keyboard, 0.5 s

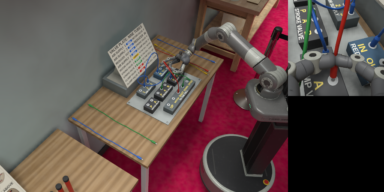R 213 1409 1536, -69 52 -51, -60 0 80, 0, tips 0 -12 158, 30 94 176, 0 7 160, -30 94 177. Base. Camera 2344, 0 74 67, 100 0 0

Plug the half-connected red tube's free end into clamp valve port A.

> d10 w7 thumb 0 6 -4 middle 0 -8 -6 ring 0 2 0
